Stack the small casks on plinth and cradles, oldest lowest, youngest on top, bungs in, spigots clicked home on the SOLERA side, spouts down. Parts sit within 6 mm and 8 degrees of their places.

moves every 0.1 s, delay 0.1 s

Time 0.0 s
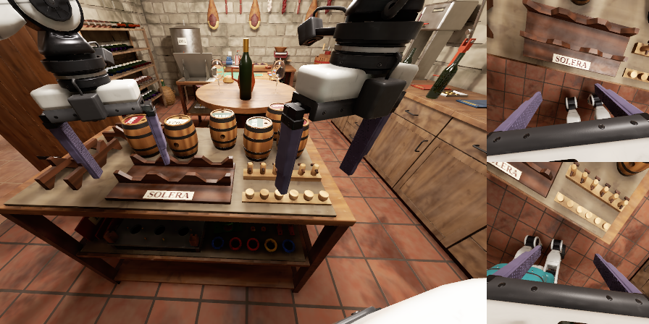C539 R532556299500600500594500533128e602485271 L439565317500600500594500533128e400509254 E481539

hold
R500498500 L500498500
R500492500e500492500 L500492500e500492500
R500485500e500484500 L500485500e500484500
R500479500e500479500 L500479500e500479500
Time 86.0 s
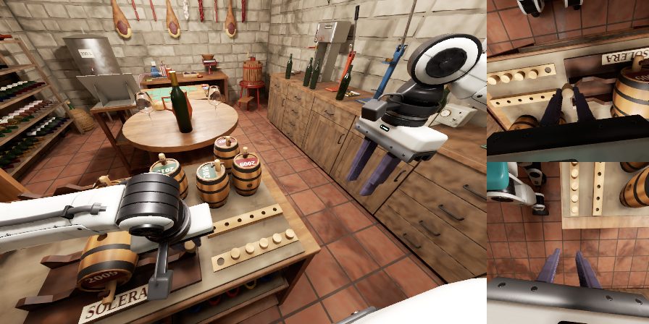C539 R572580317500600500483500599039e629539276 L464609295492596525405501467027e397551262 E481539

L447470497
L443477497
L441484497
L440491497
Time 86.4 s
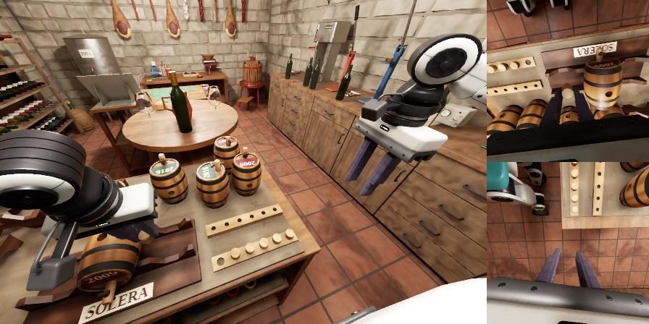C539 R572580317500600500483500599039e629539276 L441595294492597525405500467027e381544244 E481539

L445495497
L454497497
L469499498
L487500499
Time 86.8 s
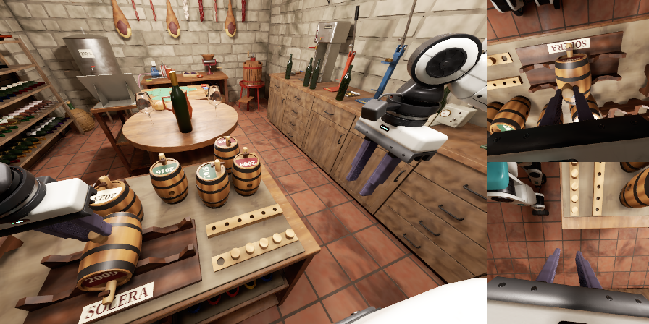C539 R572580317500600500483500599039e629539276 L418592293492597524405500467027e371544225 E481539

L497500500
hold
hold
L498505507
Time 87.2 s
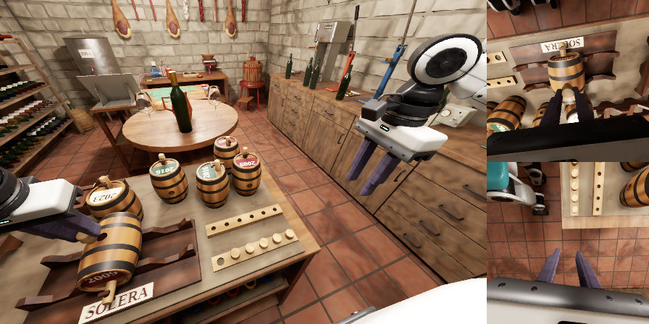C539 R572580317500600500483500599039e629539276 L414592292491597524406500467027e371544222 E481539

L496510514
L496513513
L497512508
L499512503
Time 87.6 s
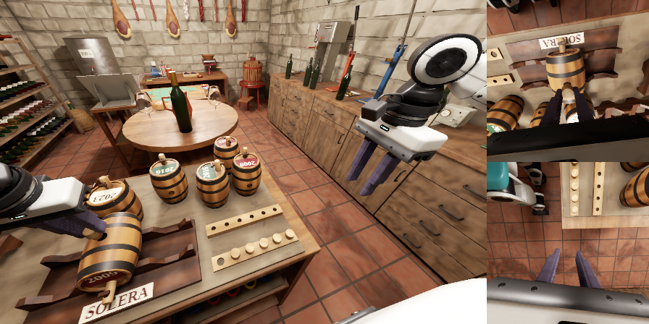C539 R572580317500600500483500599039e629539276 L413596296491597524406500467027e371546224 E481539

L500512501
L500512501e500501499
L500510500
L500505500
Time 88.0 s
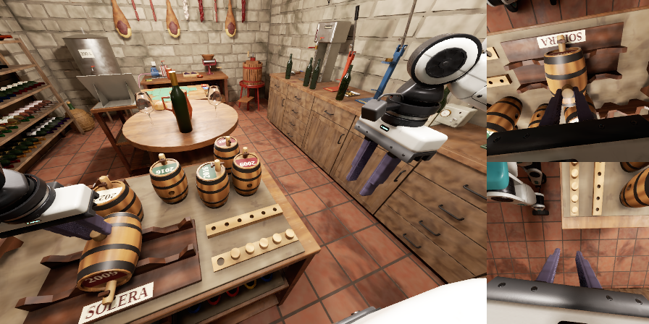C539 R572580317500600500483500599039e629539276 L413600298491597524406500467027e371547224 E481539

hold
hold
L500501500500500500540
L500501500500500500540
L500501500500500500540
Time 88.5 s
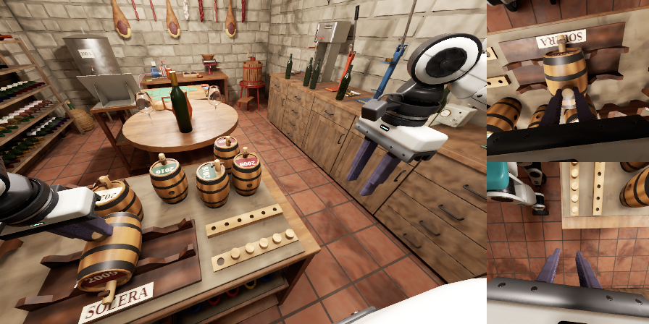C539 R572580317500600500483500599039e629539276 L413602298491597524406500467027e371548224 E481539

L500500500500500500540
L500500500500500500540
L500499500500500500540
L500500500500500500540
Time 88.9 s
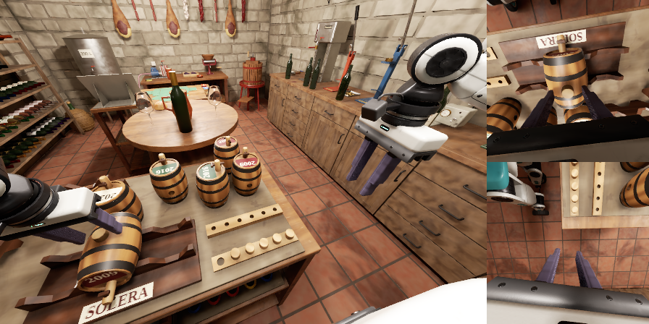C539 R572580317500600500483500599039e629539276 L413602298491597525406500467077e371548223 E481539

L500500500500500500529
hold
hold
L500499500
L500492500
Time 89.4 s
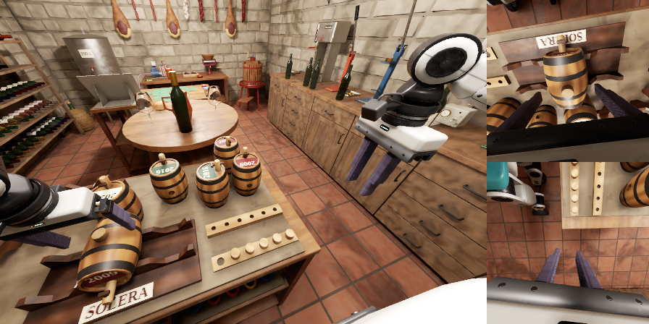C539 R572580317500600500483500599039e629539276 L413602297491597524406500467128e371548223 E481539

L499483500
L494474498500499500500
L486469495500497499500
L468477488499489496500
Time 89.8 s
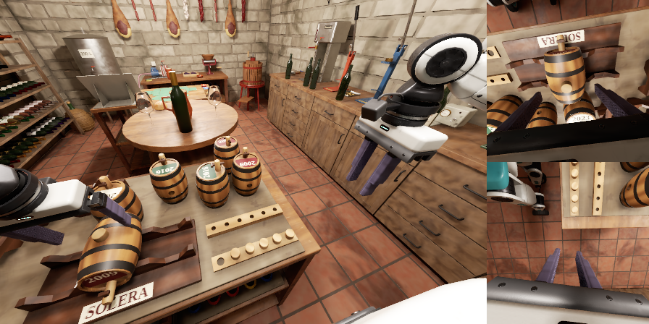C539 R572580317500600500483500599039e629539276 L412597297491597525406500467128e371545223 E481539

L450490481498480494500
L442496478498473493500
L442497478498469493500
L443497478497468493500
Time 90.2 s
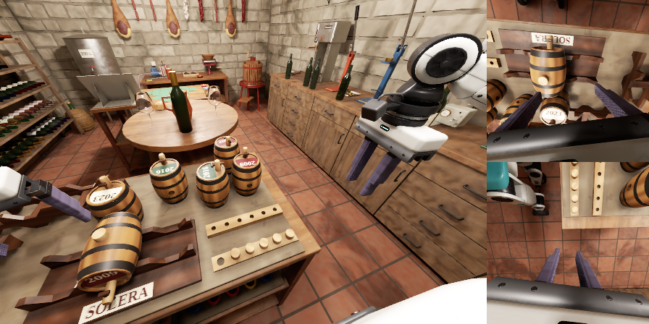C539 R572580317500600500483500599039e629539276 L393589290493598521418506443128e368544210 E481539

L443497478497468493500
L443496478497468494500
Re500500499 L442496478496468495500e500495489
L442496478496468496500
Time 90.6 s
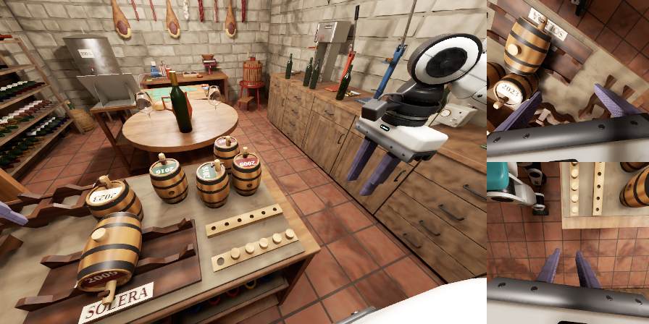C539 R572580317500600500483500599039e629539276 L371588281496599515451511414128e368543199 E481539

L442496478496468497500
L442497478496468497500
L442496479496468497500
L442496479496469499500
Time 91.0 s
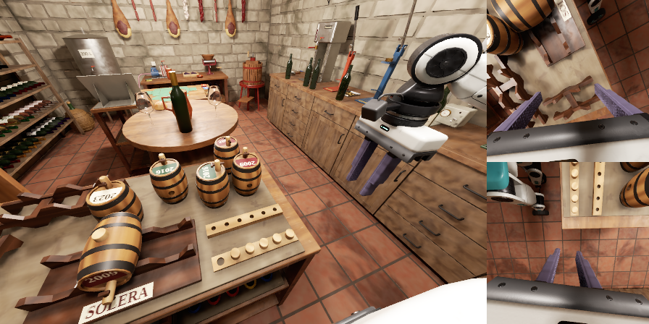C539 R572580317500600500483500599039e629539276 L342586270499600506505506400128e368542199 E481539

L444496480496473500500
L452496483497482500500
L463497488498491501500
L479498494
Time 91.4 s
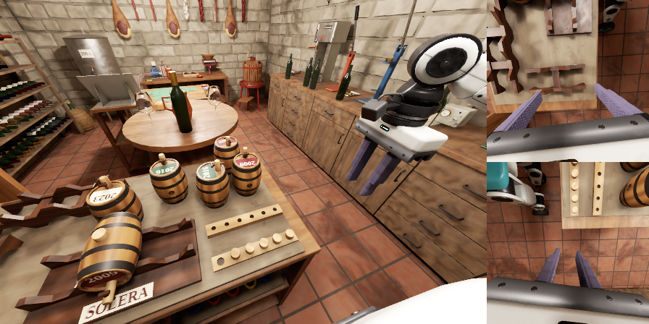C539 R572580317500600500483500599039e629539276 L319584261502600501543500410128e368539209 E481539

L492499499
hold
hold
hold
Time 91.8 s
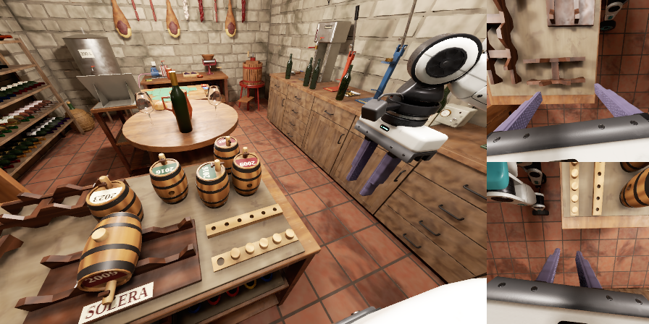C539 R572580317500600500483500599039e629539276 L313584259501600500545500411128e369538214 E481539

hold
B500500498
B500500493
B500500484
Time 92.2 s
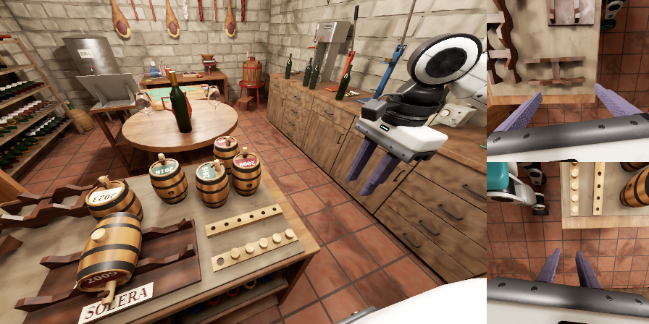C539 R572580317500600500483500599039e629539276 L313584259500600500545500411128e369538213 E481539

B500500475
R501500500 L501499501 B500500467
L501499501 B500500459
R501500500500501500500 B500500451
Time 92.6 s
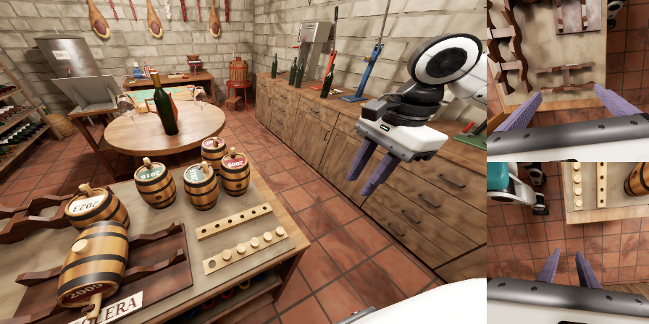C539 R572580317500600500483500599039e628539278 L313584259500600500545500411128e369538211 E481539

L500500501 B500500445
L500500501 B500500439
L500500501 B500500434
R501500499 B500500429
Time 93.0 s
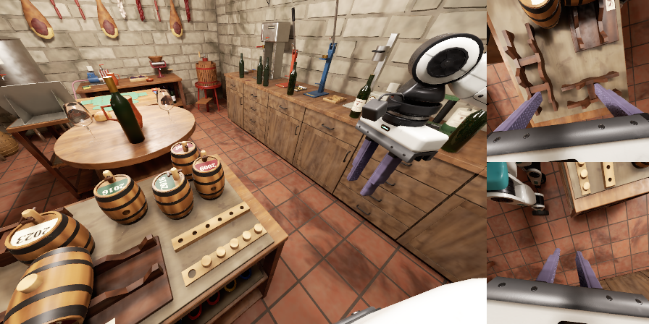C539 R572580317500600500484500599039e629539276 L314584260500600500545500411128e369538214 E481539

B500500425
L501500501 B500500422
B500500420
L500500500 B500500419
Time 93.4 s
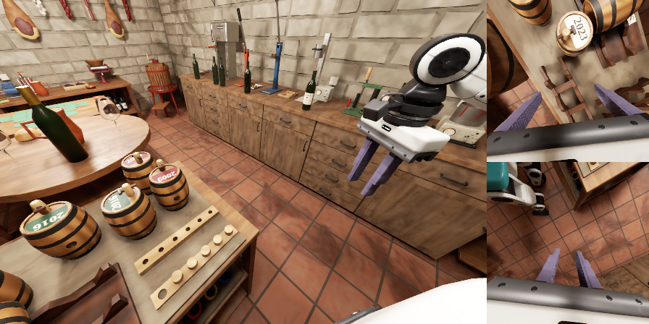C539 R572580317500600500484500599039e627539279 L314584260500600500545500411128e369538210 E481539

B500500419
B500500419
B500500420
B500500423
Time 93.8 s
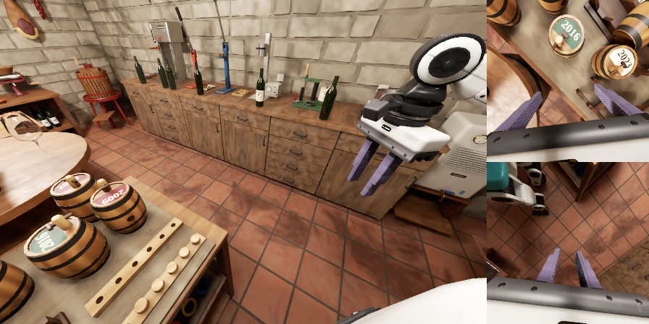C539 R572580317500600500484500599039e627539279 L314584260500600500545500411128e369538210 E481539

B500500427
B500500431
B500500436
B500500442
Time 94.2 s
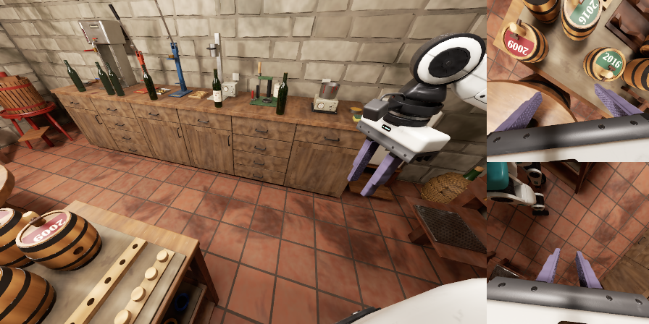C539 R572580317500600500484500599039e627539278 L314584260500600500545500411128e369538211 E481539

R499500500 L499500499 B500500448
B500500455
B500500462
L500500499 B500500470
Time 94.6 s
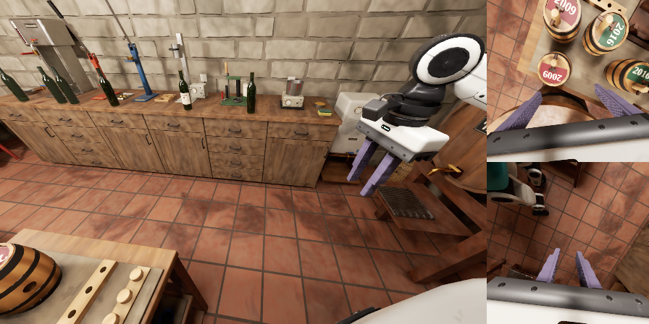C539 R572580317500600500484500599039e628539277 L313584260500600500545500411128e369538212 E481539

B500500478
R499500501 B500500487
L499500499
hold
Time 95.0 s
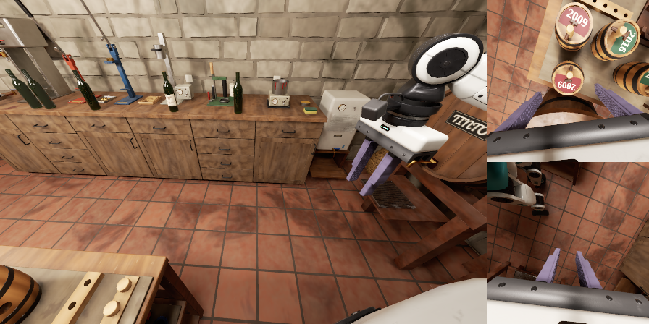C539 R572580317500600500484500599039e629539276 L314584259500600500545500411128e369538213 E481539

hold
hold
hold
L500500500 E503500
E521502
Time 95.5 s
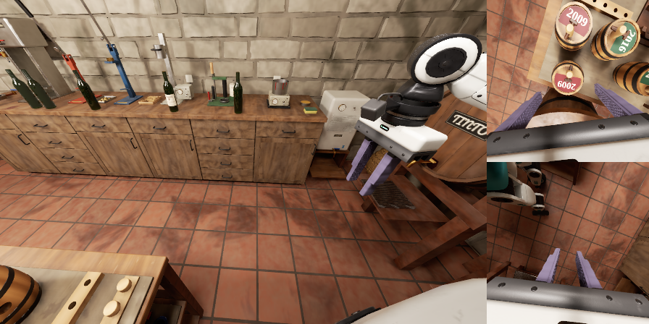C539 R572580317500600500484500599039e629539276 L313584259500600500545500411128e369538213 E481539

E552504
E585507
E609509
E615509
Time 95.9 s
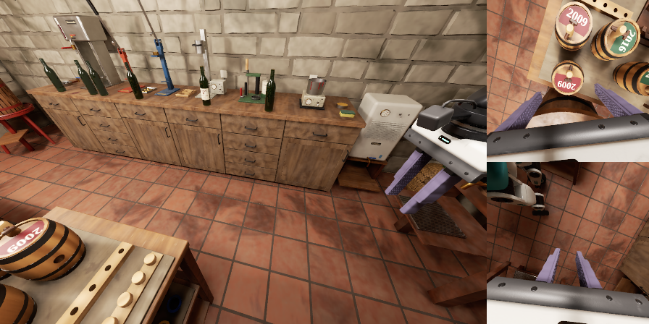C540 R592579298500600500508500600039e637538244 L327583303500600500522500402128e370537245 E495540

E602508
E571506
hold
hold
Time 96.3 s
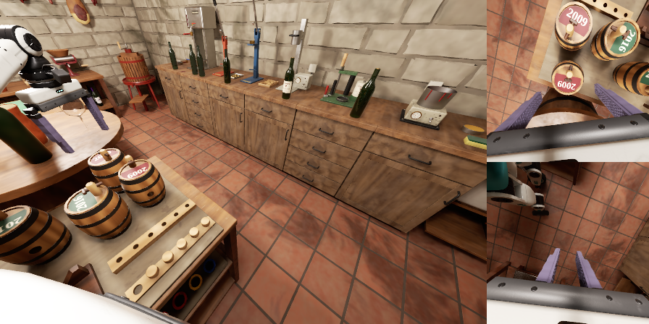C542 R613579256500600500547500588039e633537189 L372582366500600500481500402128e388537296 E518542

hold
hold
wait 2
L500502500
L500511500
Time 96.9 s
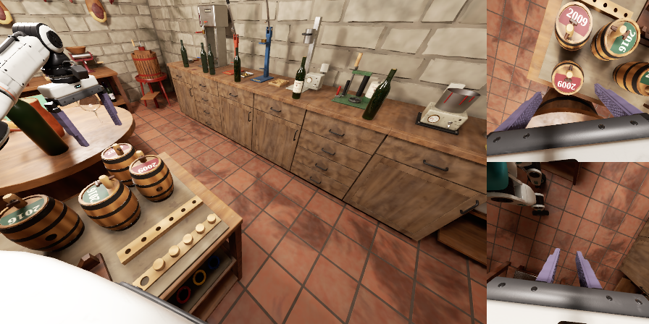C543 R614578252500600500550500587039e631537184 L376582370500600500478500402128e390537300 E520542

L501523499
L501532499
L500536500
L500537500
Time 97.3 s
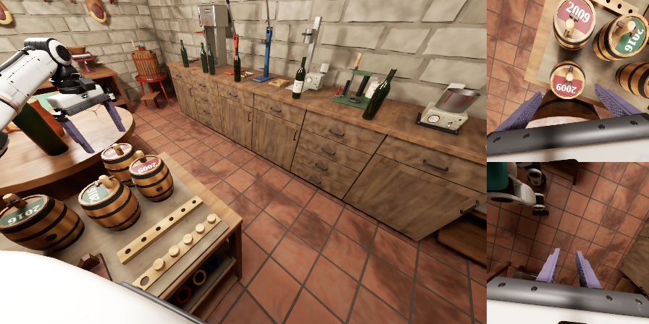C543 R614578252500600500550500587039e631537184 L376591370500600500478500402128e388541298 E520542

L500537500
L500537500500499500500
L500536500
L500531500
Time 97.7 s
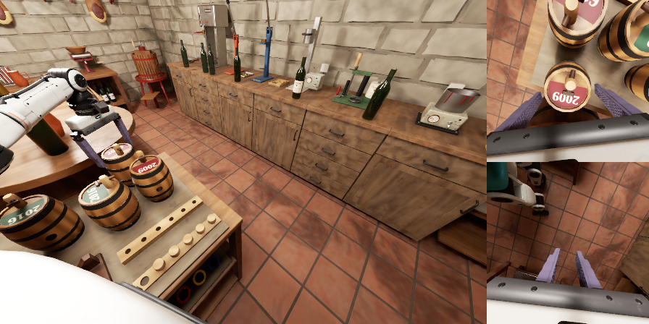C543 R614578252500600500550500587039e631537185 L376608370500600500479500402128e387546296 E520542

L500524500
L500517500
L501512500
L501507500
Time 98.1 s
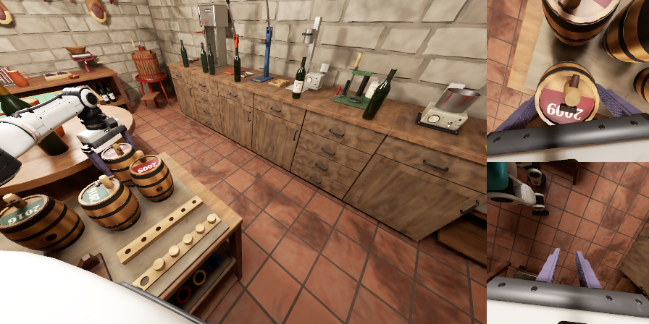C543 R614578252500600500550500587039e631537184 L376619370500600500479500402128e387550296 E520542

L500502500
hold
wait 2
L500500500500500500460
L500500500500500500460
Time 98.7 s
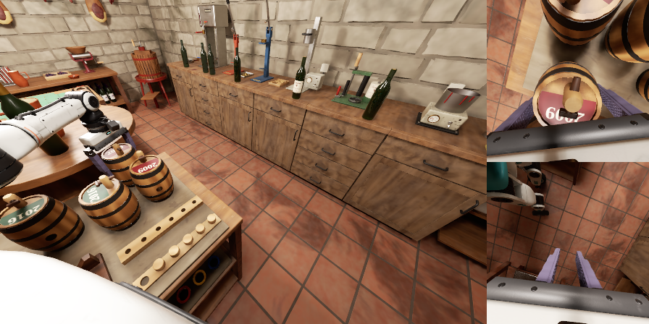C543 R614578252500600500550500587039e631537184 L377621370500600500479500402128e387551296 E520542

L500500500500500500460
hold
L500500500500500500460
L500500501500500500490
L500499501500500500490
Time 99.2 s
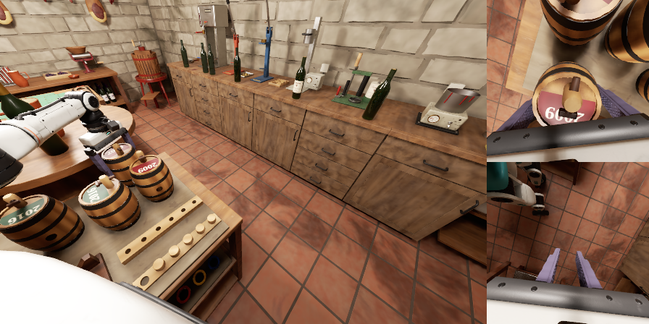C543 R614578252500600500550500587039e631537185 L377621370500600500479500402123e387551296 E520542

L500492501500500500490
L501484501501500500500
L509474505503502500500
L517467510506504500500
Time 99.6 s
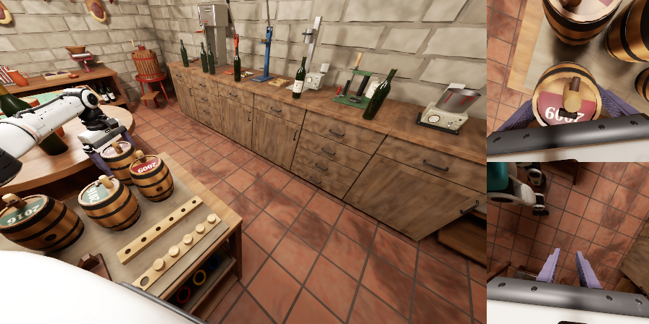C543 R614578252500600500550500587039e632537184 L377618370499600500479500402123e387550295 E520542

L527468519513508501500e489490490
L535474526520512502500e484492483
L539477528523514503500e485496482
L538478527524514504500e487496484
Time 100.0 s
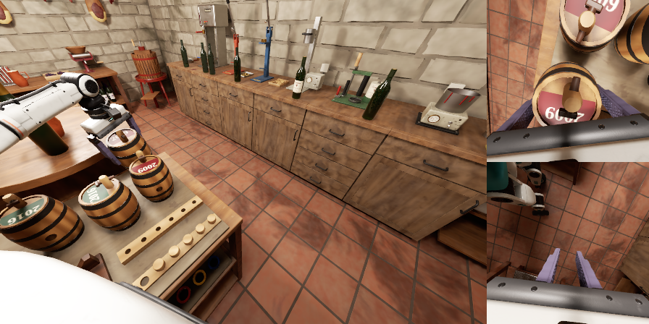C543 R614578252500600500550500587039e632537184 L388606378498598520467518407123e382546290 E520542

L537477527524514506500
L537476526524513507500
L537476526524512508500
L538475524524512510500
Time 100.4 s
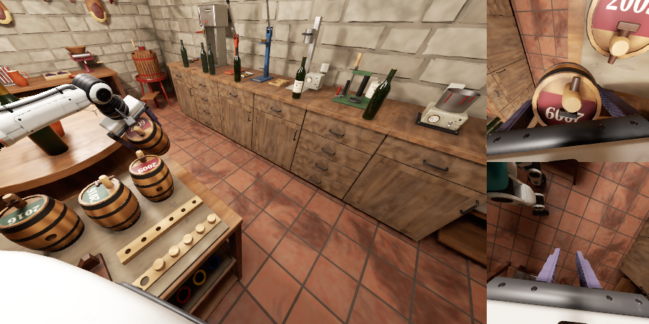C543 R614578252500600500550500587039e632537184 L404597390496584554447544428123e378545285 E520542

L539474519524511511500
L540473512523510512500
L541473502523509513500
L540473494524508514500
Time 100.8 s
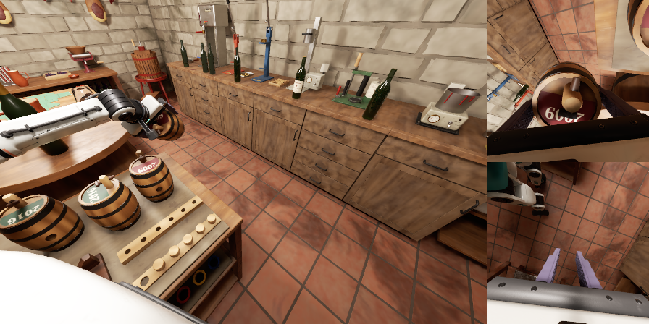C543 R614578252500600500550500587039e632537184 L421586399495559581428554456123e378547285 E520542

L537474485524507515500
L535475479524505515500
L535474474523504515500
L536475472522503514500
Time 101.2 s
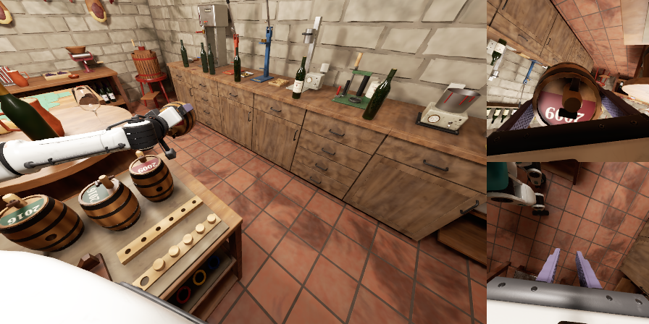C543 R614578252500600500550500587039e632537184 L437576393494525597414547483123e379551286 E520542

L531478474516501509500
L525483478508500505500
L513489488
L504494497502500501500
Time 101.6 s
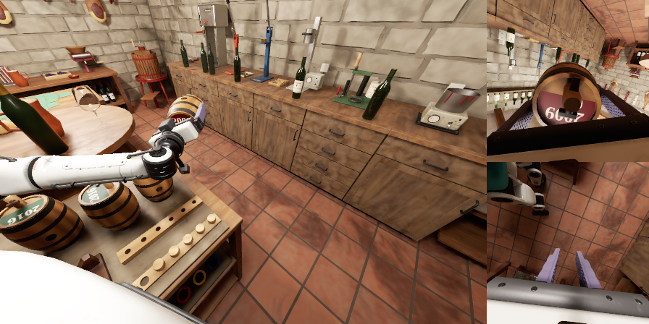C543 R614578252500600500550500587039e631537184 L451568382495502600407537495123e384556291 E520542

hold
hold
B499500501
B495500506
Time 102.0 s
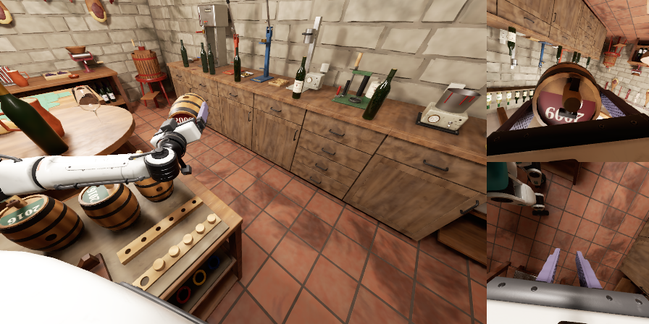C543 R614578252500600500550500587039e632537184 L452567381495501600407536495123e384557291 E520542

L499498499 B488500516
B479499528
R499499499 L498497498 B469499539
L498497498 B461499548
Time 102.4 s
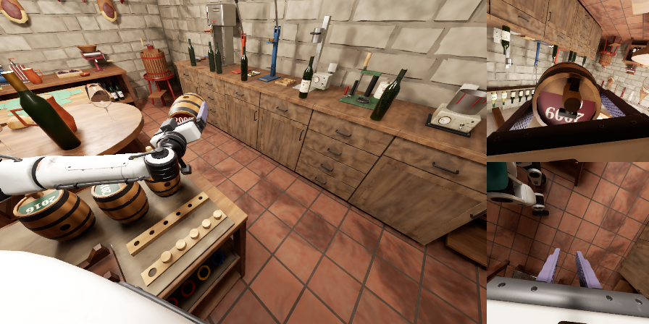C543 R614579252500600500550500587039e631537184 L452567381495501600407536495123e383557288 E520542

R499499499 L498497498502500500500 B455498557
B450497565
R500500500 L500499499 B445496570
L499498498500499500500 B442496574
